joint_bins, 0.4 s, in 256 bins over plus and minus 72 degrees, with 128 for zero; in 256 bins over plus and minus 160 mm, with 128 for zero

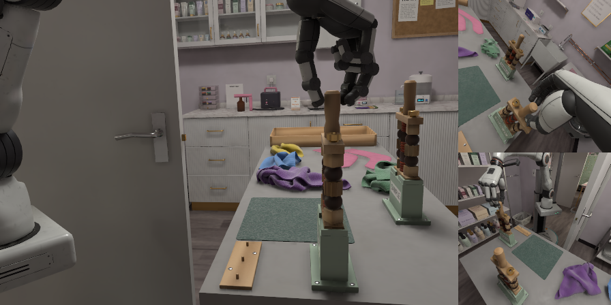R joints 53 21 70 0 66 -49, 530 -505 1138, -1 0 -100, 89 -46 -1, 34, tips 21 39 176, 34 94 178, 9 95 178, -14 57 93, -30 55 84. Torso joints 465. Base. Camera -71 -904 1187, 65 74 -20, 74 -67 -5

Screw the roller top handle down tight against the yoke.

128 128 127 128 128 128 41 128 132 128 128 123 128 128 122 128 128 128 128 128 128 128 128 128 128 128
